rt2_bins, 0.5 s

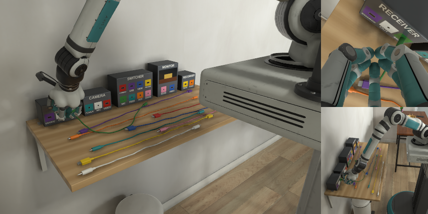R 657 348 991, 58 -1 -82, -26 -95 -17, 13, tips 0 -14 146, 14 -4 147, 8 12 146, -9 12 147, -13 -5 147. Base. Camera -161 588 1336, 71 -59 -38, -63 -77 1

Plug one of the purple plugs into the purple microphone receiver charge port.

0 128 128 102 128 128 128 235 128 128 128 128 128 128 128 128 128 128 128 128 128 128 128 128 128 128
